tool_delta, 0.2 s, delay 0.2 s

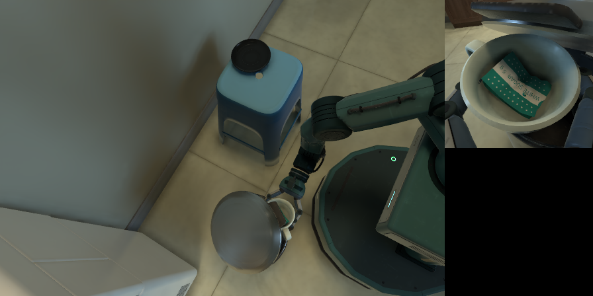R 58 930 108, -49 17 -85, -86 6 51, 80, tips 0 -46 123, 10 50 124, -10 47 124. Camera 1357, -11 93 34, 99 12 0

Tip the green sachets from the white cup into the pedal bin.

R528520546510494513485t500528497i500478501m500475499
